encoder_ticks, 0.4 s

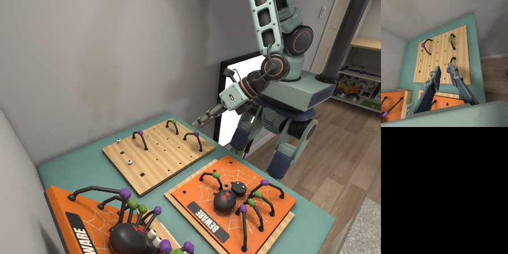R joints 19 39 49 133 -96 68 0, 473 2 108, 46 -51 -72, -89 -32 -33, 25. Torso joints 417. Camera 848 439 486, -50 -66 -57, -80 60 2
2260,2495,2611,3559,953,2822,2044,25,417

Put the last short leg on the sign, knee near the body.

2338,2500,2537,3574,871,2824,2178,25,417
